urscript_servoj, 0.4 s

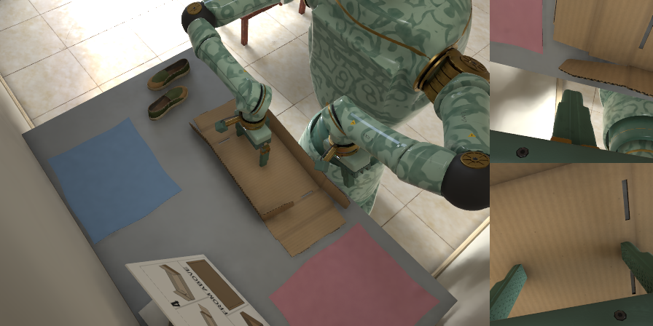R joints 91 21 -92 109 -137 107 -121, 434 -40 15, -1 0 -100, -8 -100 0, 110. L joints 126 37 -121 141 127 -102 124, 327 218 77, -8 34 -94, -10 -94 -33, 0. Torso joints 211. Base. Camera 830 430 926, -33 -41 -85, -80 60 2
servoj([1.5928, 0.3664, -1.6026, 1.9024, -2.3847, 1.8601, -2.1055]) # right
rq_move(1) # right
servoj([2.1935, 0.6525, -2.1131, 2.4547, 2.2179, -1.7871, 2.1623]) # left
rq_move(255) # left
set_torso([0.211])
set_base([0.000, 0.000, 0.0000])

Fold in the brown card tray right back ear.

servoj([1.5790, 0.3571, -1.6172, 1.8784, -2.3948, 1.8570, -2.0959]) # right
rq_move(0) # right
servoj([2.0695, 0.6202, -2.1743, 2.4452, 2.0133, -1.7512, 2.2358]) # left
set_base([0.000, 0.000, -0.0001])
